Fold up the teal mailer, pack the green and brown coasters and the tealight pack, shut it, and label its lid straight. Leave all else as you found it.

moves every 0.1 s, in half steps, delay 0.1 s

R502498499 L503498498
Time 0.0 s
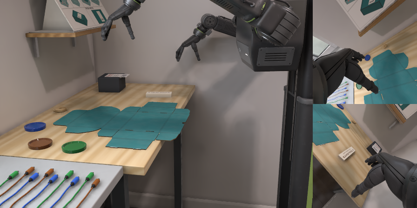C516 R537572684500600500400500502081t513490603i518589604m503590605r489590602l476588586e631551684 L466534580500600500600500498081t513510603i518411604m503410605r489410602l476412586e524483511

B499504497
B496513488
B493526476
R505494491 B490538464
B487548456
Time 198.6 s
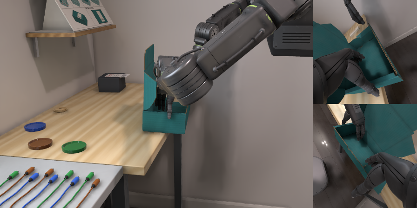C516 R538582591530595494406528482081t513489603i518590604m503590605r490590603l477586587e601505644 L507597551495600499508500400081t513516601i517411604m503411605r489410603l477417588e517548455

R543498496499474519500 L490536503
R544498494499474519500 L492530502
R542498494499474519500 L492528502500500500500
R540500495499474519500 L488528501
R539500497499474519500 L482524503
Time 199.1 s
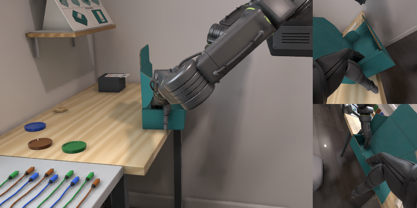C516 R547582591514599499409512460081t513489603i518590604m503590605r490590603l477587586e615506645 L504608553495600500508501400081t513510603i517411604m503411605r489410602l476412586e518551457

R539500497499474519500 L478516502m500499500
R536500496501476516500 L474514503t500501500m499499501
R522500498501484512500 L478514502
hold
L493512498m497501502
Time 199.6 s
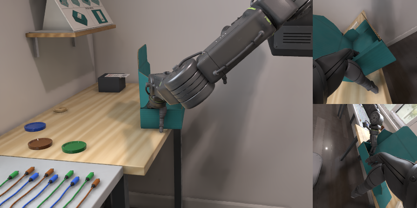C516 R555582590500600501417500444081t513489603i518590604m503590605r490590603l477587586e628507644 L500610554494600503507503400081t513511603i517411604m506409604r489410602l476412586e518551459

R499500498
hold
Lm495501503
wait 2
R496500501 Lm494501502
hold
Lm493501501
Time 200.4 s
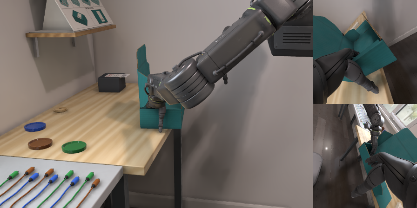C516 R556582590499600501417500443081t513489603i518590604m503590605r490590603l477587586e628507644 L500609555494600503507504400081t513511603i518411604m506410605r489410602l476412586e518551459

R496500499 Lm493502501
hold
Lm494504502
Lm495504502
L494506495
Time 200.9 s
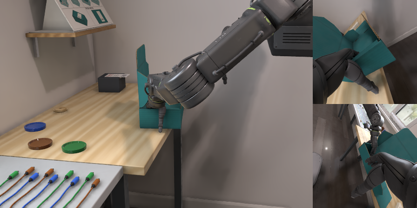C516 R555582590499600501417500444081t513489603i518590604m503590605r490590603l477587586e628507644 L500609555494600503507504400081t513511603i517411604m503409605r489410602l476412586e518551459

L494494495
L499480496m496505501
L507470496m498506501
L524460495m500502500
L540456493m502499499
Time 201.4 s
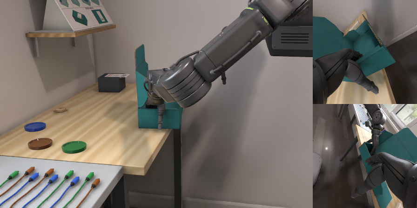C516 R554582591500600501418500443081t513489603i518590604m503590605r490590603l477587586e628507644 L500606554495600501508501400081t513511603i517411604m499412606r489410603l476412586e517550459

L546450493
L543442492m502498499
L536426494m503499500
L527408494
L520418496e479468498
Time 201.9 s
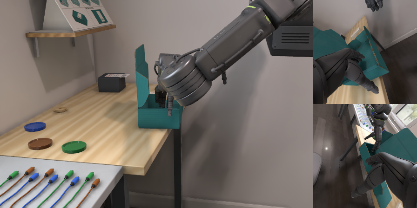C516 R555582591500600501417500444081t513489603i518590604m503590605r490590603l477587586e628507644 L508593553494600500508501400081t513511603i517411604m503410605r489410602l476412586e516548456

L510448497
hold
hold
hold
L501502541500492500500
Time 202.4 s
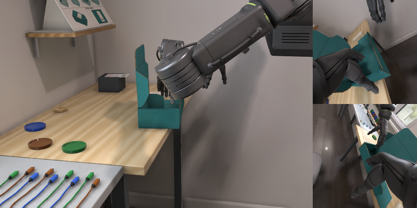C516 R555582591500600501417500443081t513489603i518590604m503590605r490590603l477587586e628507644 L510584553495600500508500400081t513511603i517411604m504410606r489410602l476412586e514544455

L503506582500482500500
R502500499 L503522605500478500500
L499542598501480502500
L494568566
L489586534
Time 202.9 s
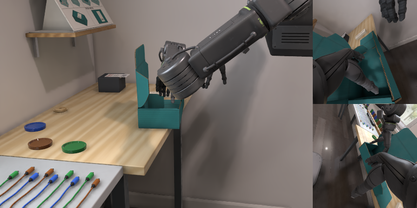C516 R555582591500600501417500443081t513489603i518590604m503590605r490590603l477587586e628507644 L510590570495600499520500402081t513511603i517411604m504410606r489410602l476412586e515548471

L488580510502498501500
L488562501
L492546500
L492534500
L492530500
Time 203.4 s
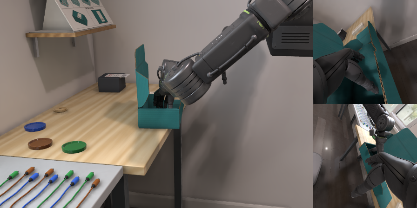C516 R555582591500600501418500443081t513489603i518590604m503590605r490590603l477587586e628507644 L507604574495600499521500402081t513511603i517411604m504410606r489410602l476412586e519553476

L492528500
L491528498
L491526498
L493518498
Lm499499500
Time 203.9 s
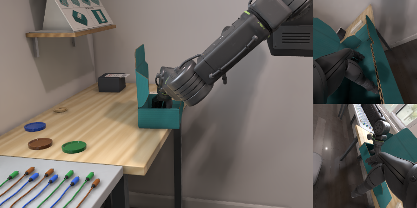C516 R555582590499600501417500444081t513489603i518590604m503590605r490590603l477587586e628507644 L505609574494600501521502402081t513511603i517411604m505411605r489410602l476412586e521555478

Lm498499501
hold
Lm497498501
R497502505500498500500 Lt499498500
R497520540500494500500 Lt499497501m496497501
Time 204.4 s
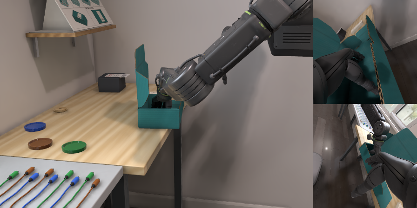C516 R555582590499600501418500443081t513489603i518590604m503590605r490590603l477587586e628507644 L505609574494600502521503402081t513512603i517411604m505412604r489410602l476412586e521555478

R494540579500488500500 Lm496497502
R491554607500486500500 Lt499497501
R487558614500484500500 Lt499497501m495497502
R480566604500486500500
R473574587500488500500 Lt499497501m495496501
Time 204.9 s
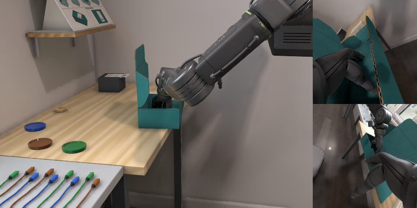C516 R554592609500600500423500436081t513489603i518590604m503590605r490590603l477587586e629507644 L505609574494600502521503402081t513511603i517411604m504412606r489410602l476412586e521555478

R461564565
R450546552 Lm495496500
R446524543502498499500 Lt499497501m496496500
R443510541502496499500
R440502536502490501500 Lm497497500
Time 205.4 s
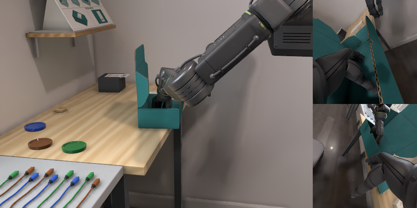C516 R544603623500600500426500432081t513489603i518590604m503590605r490590603l477587586e617512645 L505609574494600502521503402081t513511603i517411604m503410605r489410602l476412586e521555477

R435500527501486502500
R432500515500482500500 L497516497m497498500
R428498504500478500500
R426498488502476499500r499500499 Lm498499500
R425498472502472501500e417514478 Lm499499501
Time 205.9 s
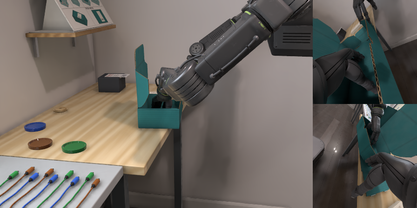C516 R530603628500600499436499423081t513489603i518590604m503590605r490590603l477587586e604517643 L505609574494600502521503402081t512511603i517411604m502409605r489410602l476412586e521555478

R432498451502468501500
R441498434501464502500 Lm500500501
R465500423501462502500
R490500422501462502500
R512500432501470504500
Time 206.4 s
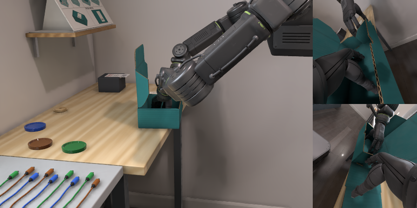C516 R517603615499600500459500409081t513489603i517588605m503589605r489590602l477587586e588520638 L505609574494600502521503402081t513511603i517411604m503409605r489410602l476412586e521555478

R524498447501480504500e501490504 Lm500501501
R522500469
R513500486i501502499 Lt499496501m500501502
hold
Lm500502502
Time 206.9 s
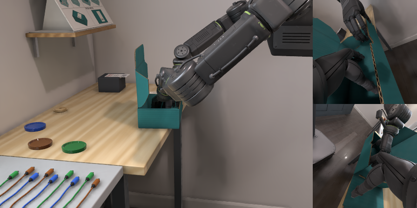C516 R521603607497600500469500405081t513489603i517589604m503590605r489590602l477587586e587519638 L505609574494600501521503402081t513511603i517411604m503409605r489410602l476412586e521555478

hold
hold
Lm500503501
R491498513499502498500t500497498i500503499m500504498r500504499l500504498
R475498536499510498500t500491495i501510495m500509495r500509495l500507495
R468486555499518498500t501486492i501517490m500513492r500514492l500511491 Lm501503502
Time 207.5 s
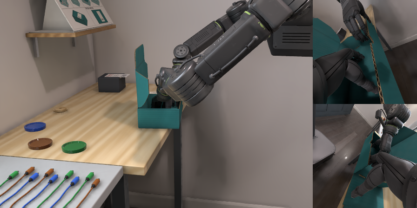C516 R520603608498600500468499405081t513488602i518592603m503592604r489592601l477589585e587519638 L505609574494600501521503402081t513511603i517411604m503409605r489410602l476412586e521555478

R476470563501524498500t498484490i500519486m500517489r501514491l498512489 Lm501504502
R487444558501520498500t500488491i500515487m500512491l497512488 Lt498495501
R499418546499512498500i499505494m500508494r500508493l498507493
R508422529499512502500t501496495i500500499l499504496e535456521 L500516494
R519454509496522507500 L499516490496502499500t498494501m500505502
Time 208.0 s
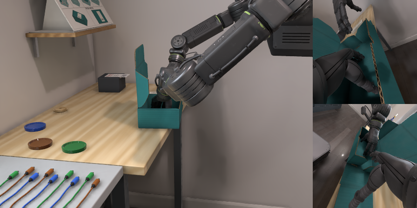C516 R516592620499600500456500410081t513470591i518612588m503610592r490609590l474605570e589516639 L505609574494600502522503402081t513511603i517411604m503409605r489410602l476412586e521555478

R528488496493532512500t500499499i500499501 L501516487496504499500t498493502
R533506491490536515500i500499501 L500516485
R534510488488538518500 L499516484498504499500m501507502
R533510486490538517500 L499516482498504499500t497494501
R533510486490538517500 L498516480498504499500m502509502
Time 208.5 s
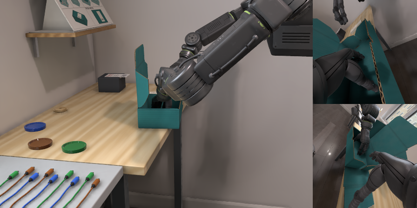C516 R523590620488599496435489424081t513469589i518610590m503611591r489611587l474605569e603512644 L505609573494600501520502402081t514508604i517411604m503407605r489410602l476412586e520555477

R533510486490538517500 L498516480t496497500m501510502
R533510484490538517500 L498518480500504500500
R533510484490538517500 L498518480500504500500t494501499m500510501
R533510484490538517500 L498518480500504500500t494503498m501510501
R533510484490538517500 L498520478500504500500t493504498
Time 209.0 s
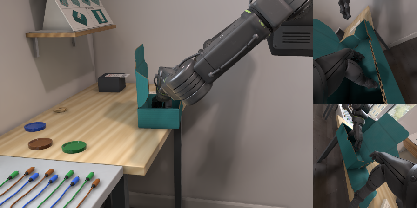C516 R530592617473596494419474448081t513469589i518610590m503611591r489611587l474605569e617513644 L505609571495600500517501402078t515502605i517411604m504410606r489410602l476412586e520554475

R533510484490538515500 L498518480500504500500
R533510486490538515500 L498518480500504500500m500508501
R533510486492538517500e552530485 L499518482498504501500t496500499
R532512487492538517500 L501516481498504499500t499500500
R529514485490538517500 L501516481498504499500
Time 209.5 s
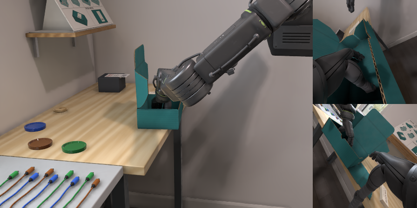C516 R537594614460591497411460476081t513469589i518610590m503611591r489611587l474605569e630519642 L505609569494600501515502401081t509506603i517411604m504410605r489410602l476412586e519554472

R527516484490538517500 L499516482498504499500t503502501m499503500
R528520482490536517500 L498516480t503488503i500510503m500506501
R532528480492534515500 L500518479500504500500t504469500i500521504m500511501
R537548477495526512500 L500518479t504462498i500523504m500513502
R542576471 L499520482502504499500t503472500i500513502m500508501
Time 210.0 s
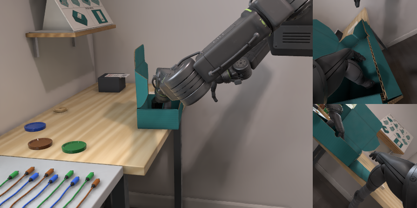C516 R543599611448586504415448505081t513469589i518610590m503611591r489611587l474605569e634524640 L505609566494600499512500401064t511496605i517420607m504417605r489410602l476412586e518553471

R543600469 L498522486502504499500t502487501i500504500m500499500
R539612470 L499522490502504499500t501501501i500495499m500493500
R530594475499500498500 L500524492t501508500i500492499m500493500
R518556482 L500524492502502499500t500512499i500491499m500494500
Lt501513498i500494498
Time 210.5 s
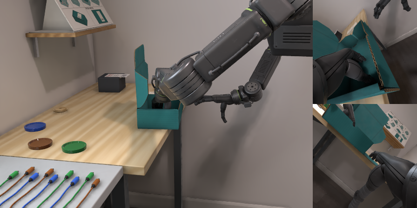C516 R552619606447584505416446508081t513469589i518610590m503611591r489611587l474605569e633538634 L505608565495600499510500400059t512490607i517420607m503416606r489410602l476412586e518552469

Lt501514498i500495499m500497500
Lt501515498i500496499
Lt501523495i500495499m500497499
Lt501527494
Lt501524493
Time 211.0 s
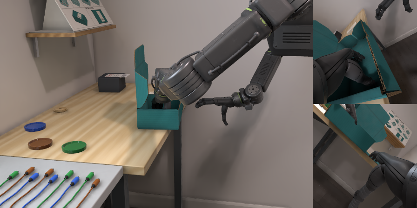C516 R552621605447585505416447508081t513469589i518610590m503611591r489611587l474605569e632540633 L505609564495600499509500400079t512503605i517412605m504410605r489410602l476412586e518552469

R498498499 Lt501516494
Lt501516493
Li500498499
Lt502515493
Lt502516493i501497499m499498502
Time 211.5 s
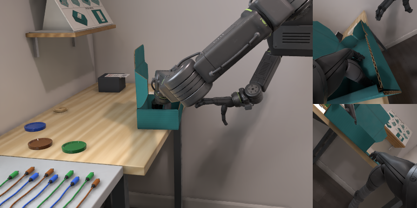C516 R552620605447585505416447508081t513469589i518610590m503611591r489611587l474605569e632540634 L504609565494600502509502400081t512508604i517413605m504412604r489410602l476412586e518553468

Lm499497502
Lt501516493i501496499m499496502
L501514489i500499500
L504508493m499495501
L507500494m499495500
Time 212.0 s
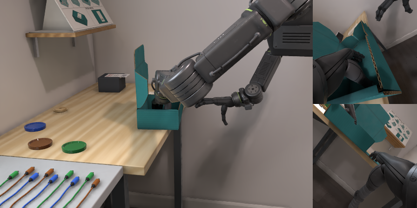C516 R552620605447585505416447508081t513469589i518610590m503611591r489611587l474605569e632540634 L505609564494600503509503400081t512509604i518410604m503412606r489410602l476412586e518553468

L507496490t502517492m499494499
L505492482
L505492476t500506497e493490483
L502494472t500498501i500499500m501502500
L502498470t499494503m501503500
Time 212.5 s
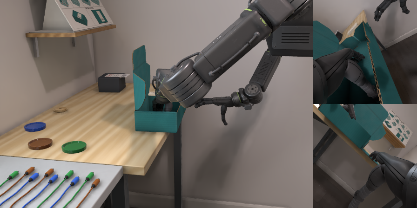C516 R552620605447585505416447508081t513469589i518610590m503611591r489611587l474605569e632540634 L505608562495600500510501400081t514525597i518411604m502407605r489410602l476412586e518552466

L500500471t499492504m501503500
L502500479t499491504
Lt499492503
hold
hold
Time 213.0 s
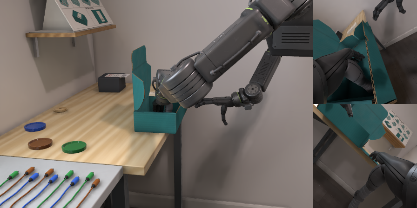C516 R552620605447585505416447508081t513469589i518610590m503611591r489611587l474605569e633540634 L506608557495600500509501400081t513511603i518411604m503410605r489410602l476412586e518551461

hold
R494512495 L492498515
R487524491500498500500 L483498528
R481534491 L479502535502500499500
R479536492500498500500 L482508530
R478536490500498500500 L488516518
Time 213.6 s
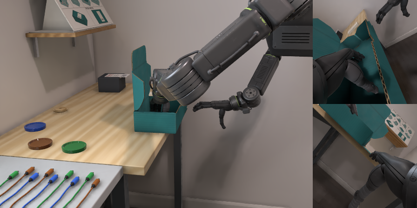C516 R549625604447585505415447508081t513469589i518610590m503611591r489611587l474605569e631543632 L503608562495600500509501400081t513510603i518411604m503410605r489410602l476412586e517551465

R480532489500498500500 L496522507
R488522493500498500500 L499520498
hold
hold
Lm499498501
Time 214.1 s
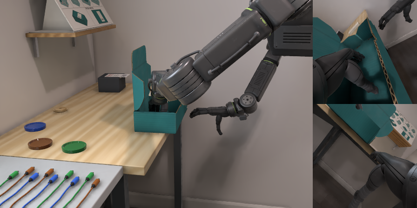C516 R546630602447585504416447507081t513469589i518610590m503611591r489611587l474605569e627549629 L502609564495600502509503400081t512511603i518411604m504412604r489410602l476412586e517551468

L501518496
Lt500498501m499497502
Lm499496502
hold
R501502502
L499518496496500499500m499496501
Lm499495501
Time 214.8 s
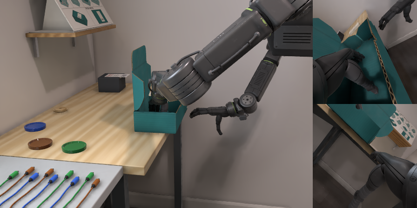C516 R546630602447585504415447507081t513469589i518610590m503611591r489611587l474605569e627549629 L502609564494600503509504401081t512511603i518411604m504412605r489410602l476412586e517551468

Lt501498500m499495500
hold
Lm499494500
Re507504496
R498500499e525512487 Lt501497501m498494500
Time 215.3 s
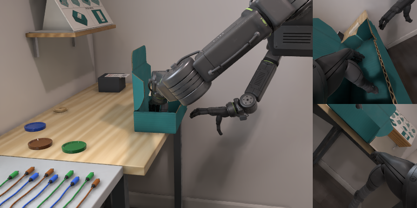C516 R547630603447585504415447507081t513469589i518610590m503611591r489611587l474605569e627549629 L502609564494600503509503400081t513511603i518411604m504411606r489410602l476412586e517551468

Re544520473 Lt501497501
Re554526464 Lt501496501
Re556528457 Lt501495501
Re556530449 Lm498494500
Re554532443 Lt501496500
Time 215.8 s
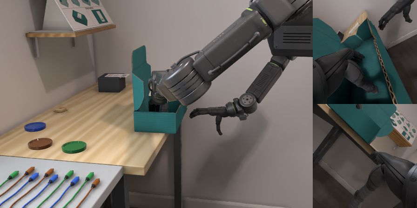C516 R546630602447585504415447506081t513469589i518610590m503611591r489611587l474605569e636553623 L502609564494600503509503400081t513510603i518411604m503410605r489410602l476412586e517551468

Re550534436
Re545534433 L500520500m498496499
Re538532431
Re531530435
Re523524441
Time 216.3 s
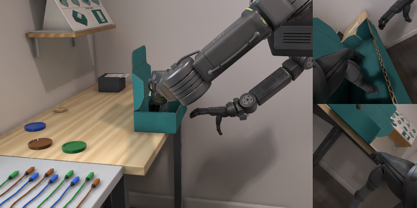C516 R546630602447585504415447506081t513469589i518610590m503611591r489611587l474605569e647560609 L502609564494600502509502400081t512510602i518411604m503408605r489410602l476412586e517551468

Re517520449
Re511516459 Lm499498501
Re509514466
Re506512471 Lt502496501m500499501
R499500502e505510474
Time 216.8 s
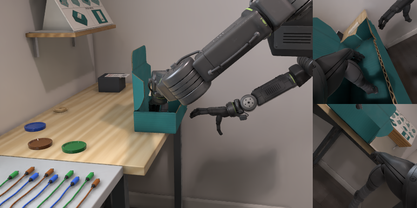C516 R547630602447585504415447506081t513469589i518610590m503611591r489611587l474605569e650564599 L502609564494600502509502400081t512510602i518411604m503408605r489410602l476412586e517551468

Re504508476 Lm500500501
hold
R492502502e496508487
R481500506
R471500506 Lm500500501
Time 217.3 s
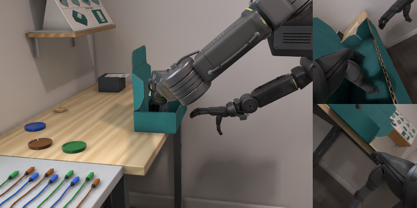C516 R546630603447585504415447507081t513469589i518610590m503611591r489611587l474605569e651566594 L502609564494600502509503400081t513511602i518411604m503409605r489410602l476412586e517551468

R467500509 Lm500501501
R467500507
R469500509
R475500507
R485500504 Lm500502502
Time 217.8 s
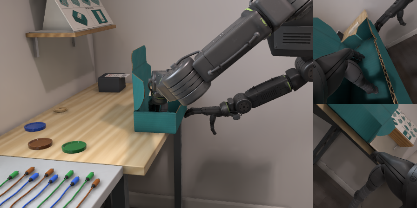C516 R540630604447585504415447507081t513469589i518610590m503611591r489611587l474605569e646568595 L502609564494600502509503400081t513511602i518411604m503409605r489410602l476412586e517551468

R496484507501498496500
R504460513499496490500m500500499
R505440517498496480500
R504434515497496470500 Lm499503501
R501432512498494463500m500502498
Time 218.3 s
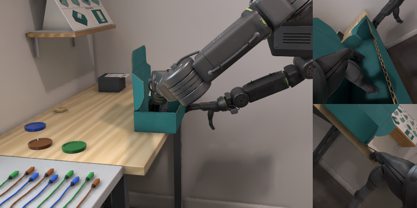C516 R539625606452588503412452505081t513469589i518610590m504609592r489611587l474605569e647566601 L502609564494600502509503400081t513511602i518411604m503409605r489410602l476412586e517551468

R499432511497492461500m500503498 Lm501503501
R497436511501484466500 Lm502504502
R496442514501472475500m500503498 Lt501496501
R495446518501464481500
R496448524501460483500
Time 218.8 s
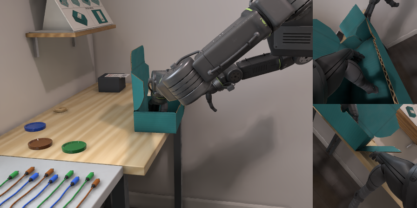C516 R540612609474597501403474499081t513469589i518609591m504610591r489611587l474605569e644553620 L501609564494600502510502400081t513510602i518411604m502409605r489410602l476412586e517551468

R496448524502458485500i500502499m500500501 Lm502505501
R495448524502458487500m500499501 Lt500496501m503505501
R489446520501458489500i501502498
R484446515502458491500 Lm503505502
R479448508502458493500
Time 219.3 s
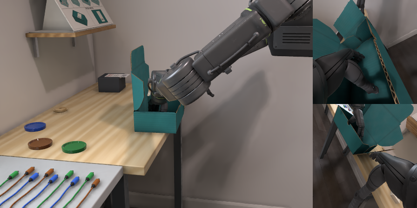C516 R539600614488599497407487466081t513469589i517610590m503611590r489611587l474605569e633532637 L501609564494600502510503401081t514511602i518411604m503409605r489410602l476412586e517551468

R476450505502458493500 Lt499495501
R473454501503458495500
R472460496503456495500 Lm503506502
R471466492505456494500
R467470487505458494500i501502499 Lt498495501
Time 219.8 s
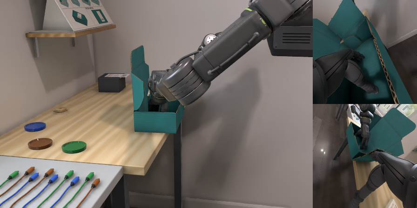C516 R535590615493600496421492440081t513469589i517610590m503611590r489611587l474605569e625531639 L501609564494600502510503401081t514511602i518411604m503409605r489410602l476412586e517551468

R466474483505458494500
R463476481505458494500e429512493 Lm503507502
R457482473505460496500e423508491
R448488463505462496500
R447504453504470499500e420512481
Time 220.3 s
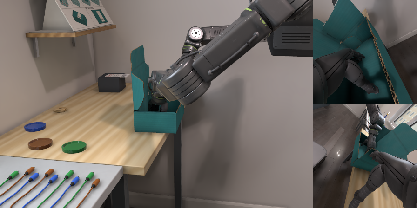C516 R528584612499600498445497417081t513469589i518610590m503611590r489611587l474605569e610535638 L501609564494600502510503401081t513511602i518411604m503409605r489410602l476412586e517551468

R453520445504478499500e430510481
R468524455502486499500e454506486 Lm504508502
R484516473
Ri499502498 Lt497495500
R499502496
